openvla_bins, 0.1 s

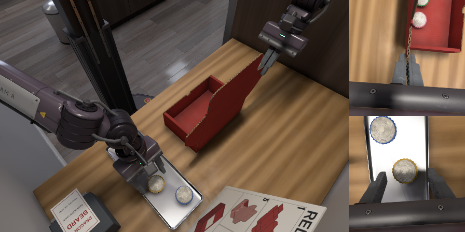R -62 172 588, 26 70 67, -70 61 -37, 66. L 260 -136 634, -32 74 60, -70 -61 38, 2. Base. Camera 1448, -4 -55 -84

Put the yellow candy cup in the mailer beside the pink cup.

128 129 130 128 128 128 152 128 128 128 128 128 128 1 128 128 128
